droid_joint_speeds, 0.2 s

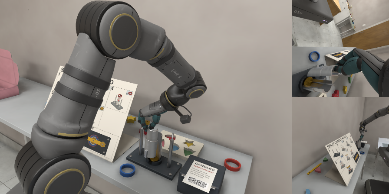R joints 33 18 1 106 40 79 -156, 412 -85 962, 30 11 -95, -21 98 5, 0, tips 13 34 104, 17 44 106, 4 43 105. Torso joints 526. Base. Camera -195 -219 1313, 91 22 -36, 26 -96 7

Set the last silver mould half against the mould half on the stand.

[-0.10, 0.28, 0.04, -0.34, -0.25, 0.14, 0.03, 1.00, 0.000, 0.000, 0.000, 0.000, 0.000, 0.000, 0.000, 0.000, 0.000, 0.000, 0.000, 0.000, 0.00]
